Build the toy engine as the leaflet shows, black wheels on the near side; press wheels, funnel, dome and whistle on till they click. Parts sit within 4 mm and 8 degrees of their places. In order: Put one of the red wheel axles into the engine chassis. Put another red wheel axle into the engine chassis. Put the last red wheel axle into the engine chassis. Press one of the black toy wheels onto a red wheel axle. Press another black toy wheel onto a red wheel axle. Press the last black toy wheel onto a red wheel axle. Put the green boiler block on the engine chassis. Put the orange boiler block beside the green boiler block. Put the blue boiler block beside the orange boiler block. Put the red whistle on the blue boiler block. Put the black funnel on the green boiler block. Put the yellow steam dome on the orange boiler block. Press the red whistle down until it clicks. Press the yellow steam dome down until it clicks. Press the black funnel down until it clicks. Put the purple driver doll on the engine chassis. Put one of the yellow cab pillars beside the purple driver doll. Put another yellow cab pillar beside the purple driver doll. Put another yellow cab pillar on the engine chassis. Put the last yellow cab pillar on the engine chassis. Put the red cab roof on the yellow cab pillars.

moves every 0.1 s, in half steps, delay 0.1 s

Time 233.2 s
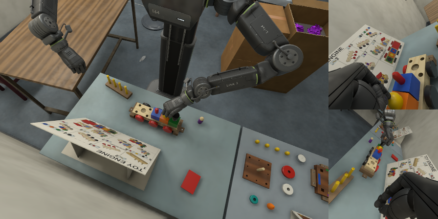C562 R418643371500600500580500440000t509539601i518539605m506537557r492534551l482533546e390588455 L511664333479598492590522538000t518463568i515461604m505463562r492466556l482468550e610600356

L502488501
L504484501
L506482502
Ri499500500 L506488502i500501500
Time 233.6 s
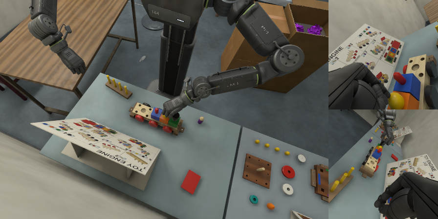C562 R417643371500600500580500440000t509539601i518539605m506537557r492534551l482533546e390588456 L512662333481598492590521538000t518463568i514458605m505463562r492466556l482468550e611599356

hold
hold
hold
hold
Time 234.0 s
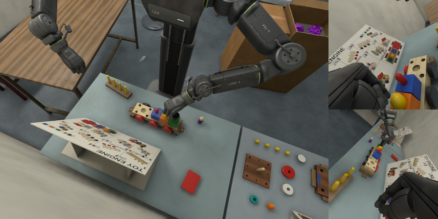C562 R417643371500600500580500440000t508539601i517539605m506537557r492534551l482533546e390588456 L512661333481598492590521538000t518463568i514459605m505463562r492466556l482468550e611598356

L504476501
Ri501500500 L511454498e512468501
L526438491e521454508
L538440488
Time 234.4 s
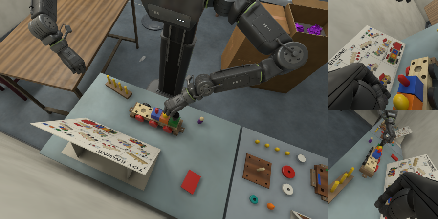C562 R418643371500600500580500440000t508539601i518539605m506537557r492534551l482533546e390588456 L513656332481598492590521538000t518463568i514459605m505463562r492466556l482468550e614594357

L549466483
L550496484
L538524488
L522532493
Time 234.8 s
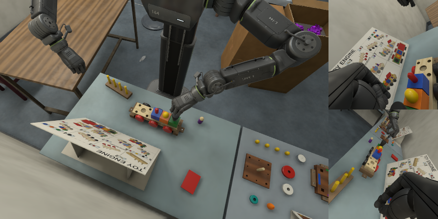C562 R418643371500600500580500440000t508539602i518539604m506537557r492534551l482533546e390588456 L521651329481598492590521538000t518463568i514459605m505463562r492466556l482468550e619589361

L508526499
hold
hold
hold
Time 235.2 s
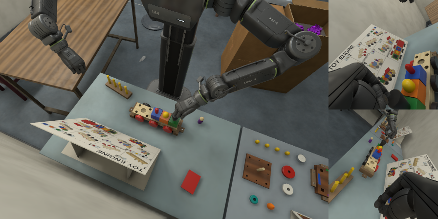C562 R418643371500600500580500440000t508539602i518539604m506537557r492534551l482533546e390588456 L523655328481598492590521538000t518463568i514459605m505463562r492466556l482468550e619590361

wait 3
L499502502
L498506503
L498508503
L498508503
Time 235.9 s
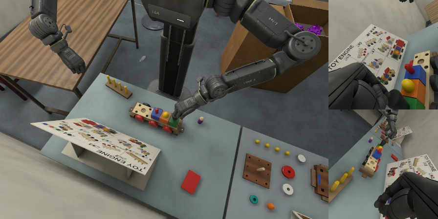C562 R418643371500600500580500440000t508539602i518539604m506537557r492534551l482533546e390588456 L522656329481598492590521538000t518463568i514459605m505463562r492466556l482468550e618591361

L499510502
L499514502
L500516503
L500518503
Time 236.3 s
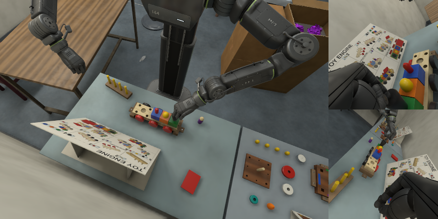C562 R418643371500600500580500440000t508539602i518539604m506537557r492534551l482533546e390588456 L522657329481598492590521538000t518463568i514460605m505463562r492466556l482468550e618592360

L502524501
L503528500i500501500
hold
L504528501
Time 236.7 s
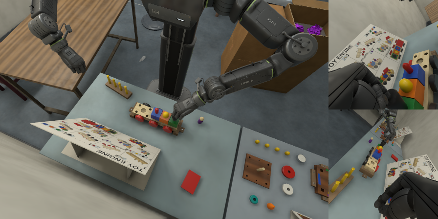C562 R418643372500600500580500440000t508539602i518539604m506537557r492534551l482533546e390588455 L522658329479597491590522538000t518463568i515460604m505463562r492466556l482468550e618592360

Li500499500
L504526501
L504516501i500498501
L504504501
L504496501
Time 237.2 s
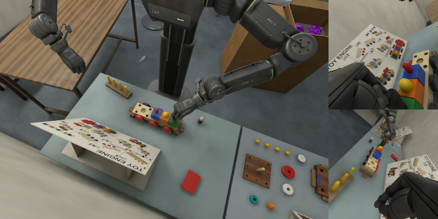C562 R417643371500600500580500440000t508539602i518539604m506537557r492534551l482533546e390588455 L522658329480598492590522538000t518463568i515460605m505463562r492466556l482468550e618592360

L503488500i500499500
L504484501
L506482502
L505486503i500501500
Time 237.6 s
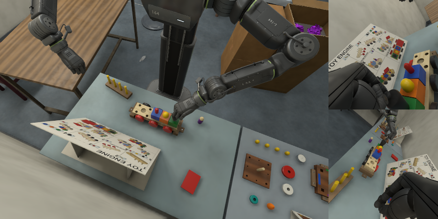C562 R418643371500600500580500440000t508539602i518539604m506537557r492534551l482533546e390588456 L522656328481598492590521538000t518463568i515459605m505463562r492466556l482468550e619591361

L503494502i500501500
L502498501
hold
hold
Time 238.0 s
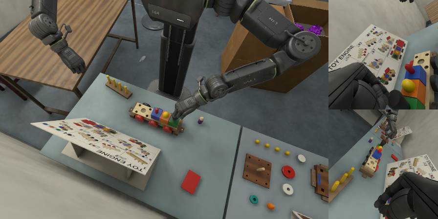C562 R418643371500600500580500440000t508539602i518539604m506537557r492534551l482533546e390588456 L523655328481598492590521538000t518463568i515460605m505463562r492466556l482468550e619591361

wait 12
Ri499501500
hold
Ri500501500
hold
hold
hold
hold
hold
hold
hold
hold
Rt502500500
hold
hold
Lt500500506i499493502m500500503
Lt498507524i500478504m500498517
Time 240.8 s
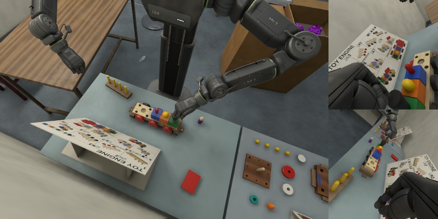C562 R418643371500600500580500440000t508538602i518537604m506537557r492534551l482533546e390588456 L523655328481598492590521538000t518463568i515460605m505463562r492466556l482468550e619591361

Lt496528536i502462502m499480536
Lt496543529i505460498m500454538
Lt497539514m500455525
Lt499525501i504485497m502468508
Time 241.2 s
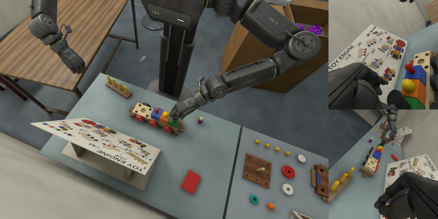C562 R418643371500600500580500440000t508538602i518537604m506537557r492534551l482533546e390588456 L523655328481598492590521538051t514493605i517423607m504436603r492466556l482468550e619591361

Lt500511498i502491497m501485500
Lt500505499m501491500
L503500502t500495501i501500500m500503500
L523500506500502500500t500488501i501506500m500511500
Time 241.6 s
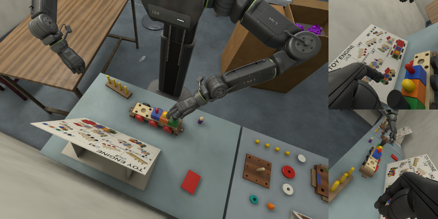C562 R418643371500600500580500440000t508538602i517537604m506537557r492534551l482533546e390588456 L523655328481598492590521538080t513509604i520414605m505412605r492466556l482468550e619590361

L546502511500502497500t500485501i500510500
L576506517501506496500t500488500i500509499m500511500
L595510521502508494500t499489500i500509499m500512500
L610516524503512492500t499495500i500511500m500511500
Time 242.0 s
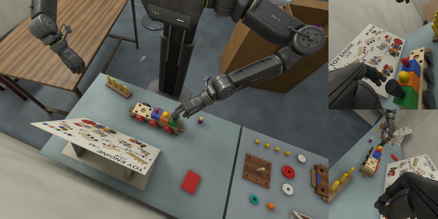C562 R417643371500600500580500440000t508538602i518537604m506537557r492534551l482533546e390588456 L532656330482598493591519536056t513494605i520425605m505426605r492466556l482468550e623588366

Ri501502501 L615522525504514488500t500494500i500506500m500505500
L605534521504520483500t500496500i500505500m500503500
L589548519506524482500t500501500i500501500m500501500
L562560512506526482500t500497500i500503500m500504500r500500499
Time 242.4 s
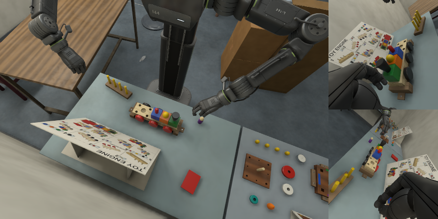C562 R418643371500600500580500440000t508538601i518539604m506537557r492534551l482533546e390588456 L552661334489599496595511528041t513487605i520433605m505434605r492466556l482468550e632585378

L539566508506524482500t500499500i500501500m500501500r500500499
L519560504503518485500t500496500i500502500m500502500
L509550504t500499500m500499500r500500501
L505530503501504496500r500500501
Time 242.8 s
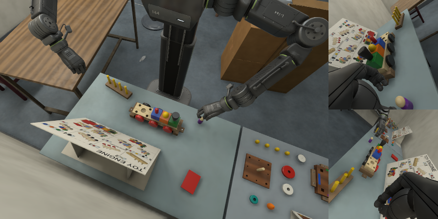C562 R418643371500600500580500440000t509538601i518539605m506537557r492534551l482533546e390588456 L559672335499600500599501515038t513486605i520435605m505436605r492466555l482468550e630587376

Ri499500500
hold
Rt502500500
hold
hold
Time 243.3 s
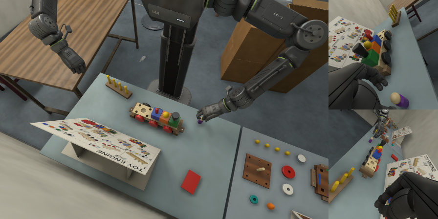C562 R418643371500600500580500440000t509538601i518539605m506537557r492534551l482533546e390588456 L559675336500600500599500514038t513486605i520435605m505435605r492466556l482468550e629588374

hold
L499498502
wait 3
L499512502
Rt501500500 L499526502
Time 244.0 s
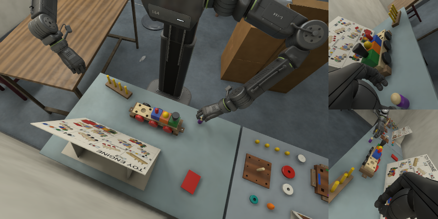C562 R418643371500600500580500440000t509538601i518539605m506537557r492534551l482533546e390588456 L559675335500600500599500514038t513486605i520435605m505435605r492466556l482468550e629588374

L498538503e485508477
L498540503
Rt502500500 L499538502
L499538502
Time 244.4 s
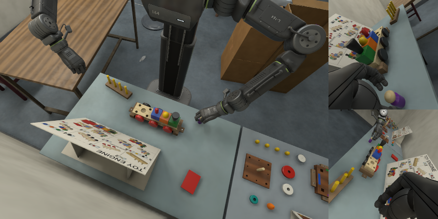C562 R418643371500600500580500440000t508538601i518539605m506537557r492534551l482533546e390588456 L558681336500600500599500514038t513486605i520435605m505435605r492466556l482468550e627589371

L500534503
L499526502
L500516503
hold
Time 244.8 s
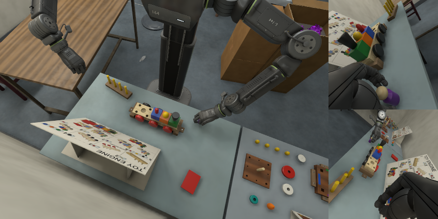C562 R418643371500600500580500440000t508538601i518539605m506537557r492534551l482533546e390588456 L558688336500600500599500514038t513486605i520435605m505435605r492466556l482468550e624592368

hold
Lt500497500i500503500m500503500
Lt500495500i500505500m500505500
L499498502t500495500i500505500m500505500
Lt500495500i500505500m500505500
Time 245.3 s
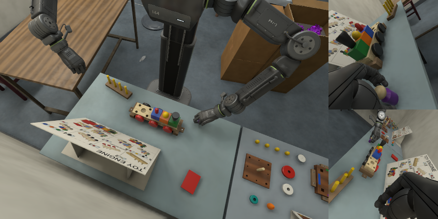C562 R418643371500600500580500440000t508538601i518539605m506537557r492534551l482533546e390588456 L558688336500600500599500514031t513483605i520439605m505439605r492466556l482468550e624592368

Lt500495500i500505500m500505500
Lt500495500i500505500m500505500
Lt500495500i500505500m500505500
Lt500495500i500505500m500505500
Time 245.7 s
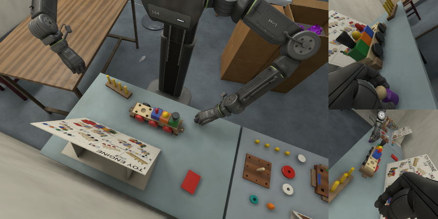C562 R418643371500600500580500440000t508538601i518539605m506537557r492534551l482533546e390588456 L558688336500600500599500514020t513478605i520444605m505444605r492466556l482468550e624592368

Lt500500499i500501500m500503500
Lt500494498i500502499m500502499r500500499
Lt501489497i499504499m500503498r500500498l501499498
Lt501485496i499506498m500505497r500500497
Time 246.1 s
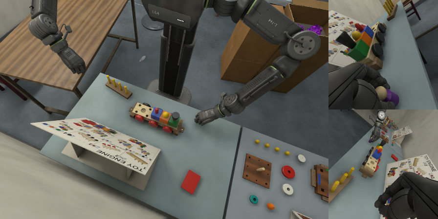C562 R418643371500600500580500440000t508538601i518539605m506537557r492534551l482533546e390588456 L558688336500600500599500514019t513478605i520446606m505446606r492466556l482468550e624592368

Lt501487496
L500492503t501488497i499507498m500506498r500500498l501500498
L500482503r500500498
L496466502r500500498l500500498
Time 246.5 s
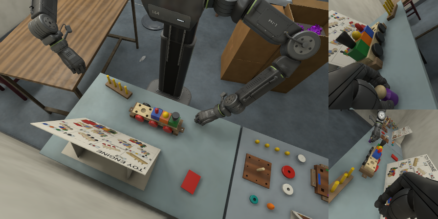C562 R418643371500600500580500440000t508538601i518539605m506537557r492534551l482533546e390588456 L558688336500600500599500514017t513475604i520446605m505446605r492466553l482467548e624592368

L492450501500498500500
L483430503r500500498l500500498
L472416505500496500500
L454408509500494500500
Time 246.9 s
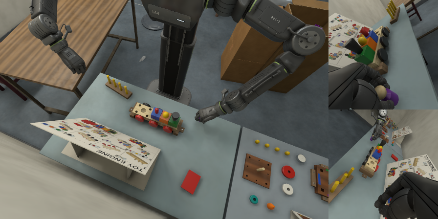C562 R418643371500600500580500440000t508538601i518539605m506537557r492534551l482533546e390588456 L557680336500600500599500515017t513476604i520446605m505446605r492466551l482467546e627589370

L436408514500492500500r500499498l500499498
L415424520500490500500
L398444523500488500500e464494450
L385466527502488501500e444502431
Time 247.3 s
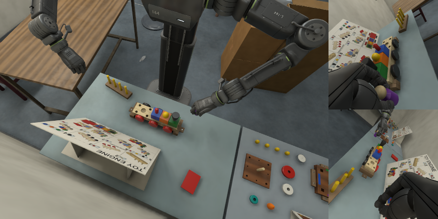C562 R418643371500600500580500440000t508538601i518539605m506537557r492534551l482533546e390588456 L544663338501600500598499520017t513476604i520446605m505446605r492466548l482466543e626586369

L382480529500488503500r500499499l500499499e431510424
L381490533500490503500e418518422
L381496533499490502500
L380500530499490502500
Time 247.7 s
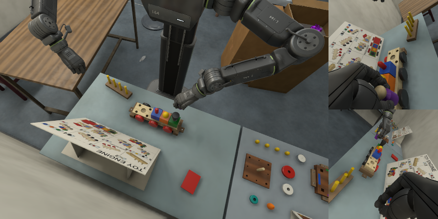C562 R418643371500600500580500440000t508538601i518539605m506537557r492534551l482533546e390588456 L523659343501600500597499526017t513476604i520446605m505446605r492465547l482465542e612589355

L380504528499488502500
Rt502501501 L382510522499488502500
L386518512499488502500
L400530500500490500500e395538468
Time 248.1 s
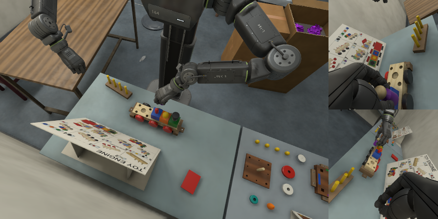C562 R417643371500600500580500440000t508539602i518539605m506537557r492534551l482533546e390588456 L501661348501600500595500532017t513476604i520446605m505446605r492465547l482465542e592596345

L418540488502490501500e409534480
Rt502500500 L441546483499492502500
Rl501500501 L461548482499494502500
Rm500500501r500500501 L479544485
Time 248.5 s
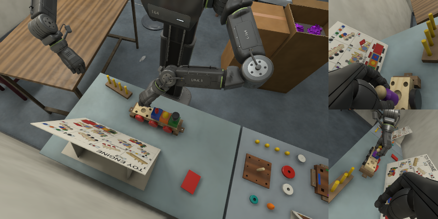C562 R417643371500600500580500440000t508539602i518540605m506537557r492534551l482533546e390588456 L487666346500600500593500537017t513476604i520446605m505446605r492465547l482465542e581601342

L491536491500498500500
L497522498
Rm500500499r500500499l500501500
hold
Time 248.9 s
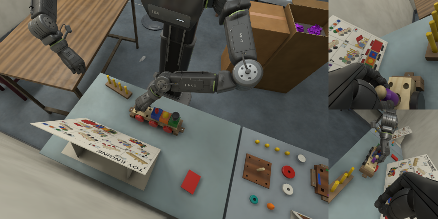C562 R417643371500600500580500440000t508539602i518540605m506537558r492534552l482533547e390588456 L484673344500600500592500539017t513476604i520446605m505446605r492465547l482465542e576606343

Rl500500499
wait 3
L504500501t502488497r499499499
hold
hold
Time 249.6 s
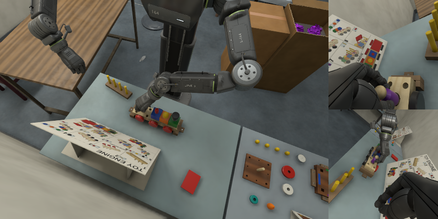C562 R417643371500600500580500440000t508539602i518540605m506537557r492534551l482533546e390588456 L484674344500600500592500539017t513476605i520446605m505446605r491464547l482465542e576606343

L503498500
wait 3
L502500501500500507500
L500502503500500510500
L500506503500500510500
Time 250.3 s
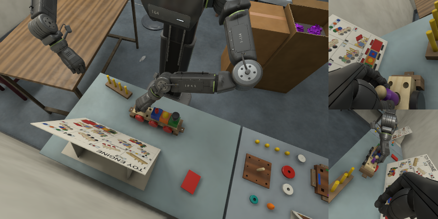C562 R417643371500600500580500440000t508539602i518540605m506537557r492534551l482533546e390588456 L484674344499600500592501539017t513476605i520446605m505446605r491464547l482465542e577606343

L500508503
L502506501
L502506501
L502506501
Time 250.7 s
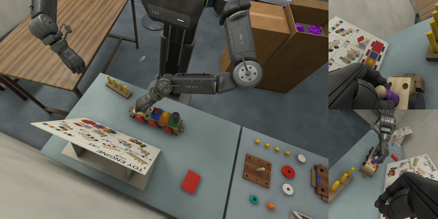C562 R417643371500600500580500440000t508539602i518540605m506537557r492534551l482533546e390588456 L484675344495600500592504539017t513476605i520446605m505446605r491464547l482465542e578608344

L502508501
L502508501
L502508501
hold
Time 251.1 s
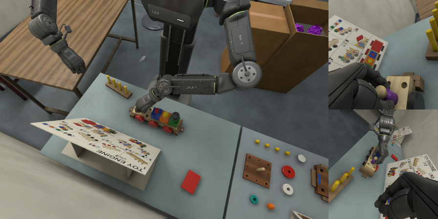C562 R417643371500600500580500440000t508539602i518540605m506537557r492534551l482533546e390588456 L484677344495600500592504539017t513476605i520446605m505446605r491464547l482465542e578609344

hold
hold
Lt501494499i499503499m500503499
Lt500501500i500501500m500501500
Li500499500m500499500
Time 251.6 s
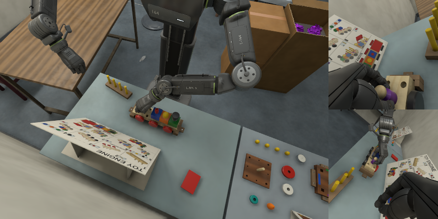C562 R417643371500600500580500440000t508539602i518540605m506537557r492534551l482533546e390588456 L484677344495600500592504539017t513476605i520446605m505446605r491464547l482465542e578609344

Lt500501500i500498500m500498500
Lt500501500i500497500m500497500
Lt500502500i500497500m500497500
Lt500505500i500495500m500494500r500501503l500501503
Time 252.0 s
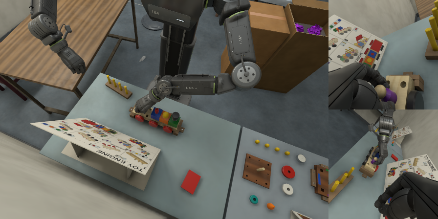C562 R417643371500600500580500440000t508539602i518540605m506537557r492534551l482533546e390588456 L484677344495600500592504539022t513478605i520443605m505444606r491464547l482465542e578609344

hold
Lm500497500r500502506l501502505
Lr500501503l500501502
Ll501502503
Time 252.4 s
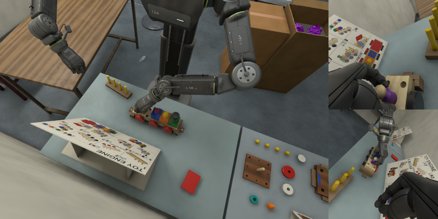C562 R417643371500600500580500440000t508539602i518540605m506537557r492534551l482533546e390588456 L484677344495600500592504539031t513482605i520439605m505439606r491466552l482467547e578609344

Lr500500502l501501502
L503490502t500501500i500499500m500499500
L503478502
L502466501r500500502l500500501
L502460501
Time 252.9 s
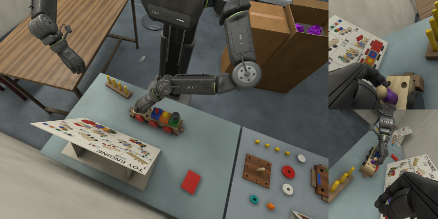C562 R417643371500600500580500440000t508539602i518540605m506537557r492534551l482533546e390588456 L484676344495600500592505539032t513483605i520438606m505438606r491466554l482468549e578608344

L502458501
L502458501l500499501e501472491
L497462508t500497500i500502500m500502500e494476491
L485466521t500492499i499504500m500504499r500500499l500499500e481484492
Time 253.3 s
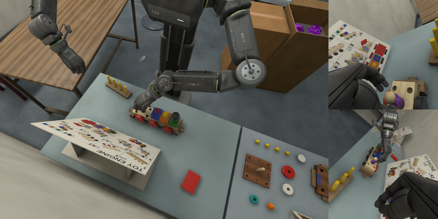C562 R417643371500600500580500440000t508539602i518540605m506537557r492534551l482533546e390588456 L484669344495600500592505539033t513483605i520438606m505438606r491466555l482468550e579604343

L469474540500500497500t500498500i500501500m500501500r501500500
L454480558t500494499i500504499m500503499
L444488573500500497500t500502500i500501500m500501500r500500501
L437494583500500497500
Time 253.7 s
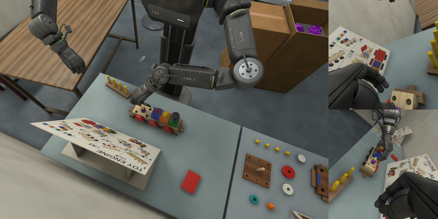C562 R417643371500600500580500440000t508539602i518540605m506537557r492534551l482533546e390588456 L477663351496600500592503539024t513478604i520442605m505441605r492466555l482467550e570604342

L437498583500500497500e408520506
L439502579500500497500t500501500e410518510
L447506568500500497500e418520515
L456510559
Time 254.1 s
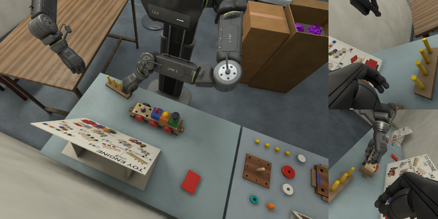C562 R417643371500600500580500440000t508539602i518540605m506537557r492534551l482533546e390588456 L466663366499600500592501539026t513480604i520441606m505441605r492466556l482467550e555608343

L466516545501500498500
L477522533
L489520519
hold
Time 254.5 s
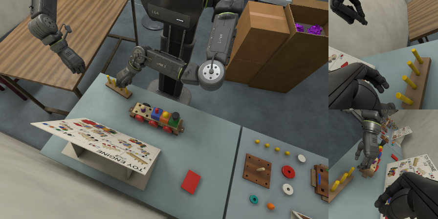C562 R417643371500600500580500440000t508539602i518540605m506537557r492534551l482533546e390588456 L460667373500600500592500539026t513480604i520441606m505441605r492466556l482467550e547612346

hold
hold
L500512503
L500526503
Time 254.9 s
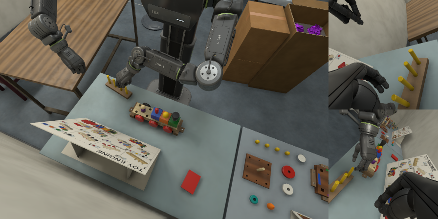C562 R417643371500600500580500440000t508539602i518540605m506537557r492534551l482533546e390588456 L459668374500600500592500539026t513480604i520441606m505441605r492466556l482467550e547613347

L499534502
L499536502
L500532503
L502526501
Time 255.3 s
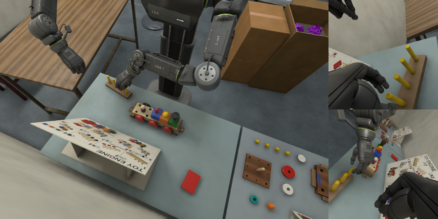C562 R417643371500600500580500440000t508539602i518540605m506537557r492534551l482533546e390588456 L459673374500600500592500539026t513480604i520441606m505441605r492466556l482467550e547616348

L502516501
hold
hold
Lt500498500i500503500m500502500
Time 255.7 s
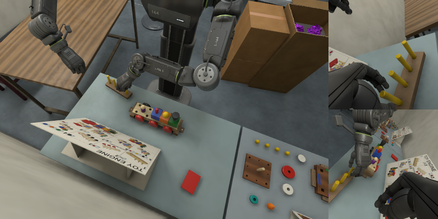C562 R417643371500600500580500440000t508539602i518540605m506537557r492534551l482533546e390588456 L459677374500600500592500539026t513480604i520441606m505441605r492466556l482467550e547618349

Lt500496500i500506500m500505500
Lt500496500
Lt500496500i500506500m500505500
Lt500496500i500506500m500505500
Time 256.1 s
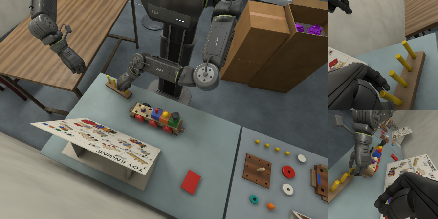C562 R417643371500600500580500440000t508539602i518540605m506537557r492534551l482533546e390588456 L459677374500600500592500539017t513476604i520447606m505446605r492466556l482467550e547618349

Li500506500m500505500
Lt500496500i500506500m500505500
Lt500496500i500506500m500505500
Lt500496500i500506499m500505500
